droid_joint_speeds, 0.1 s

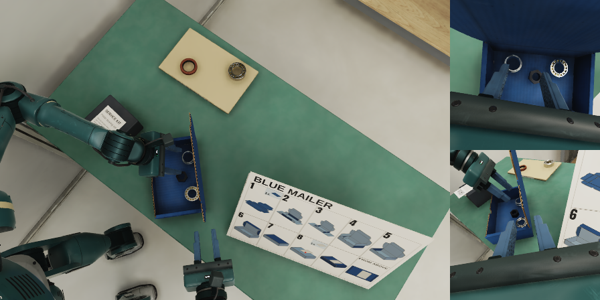R joints 39 27 -49 102 -98 49 -37, 462 50 161, 16 90 -42, 99 -17 0, 30. L joints 14 60 -28 124 -134 68 28, 440 268 87, 50 -16 -85, -29 -96 1, 52. Torso joints 436. Base. Camera 512 52 1058, 7 21 -98, 95 -30 0

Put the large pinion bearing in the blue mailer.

[0.00, 0.00, 0.00, 0.00, 0.01, 0.00, -0.01, 0.72, -0.17, 0.29, 0.27, -0.37, 0.19, -0.29, -0.01, 0.32, 0.000, 0.000, 0.000, 0.00]
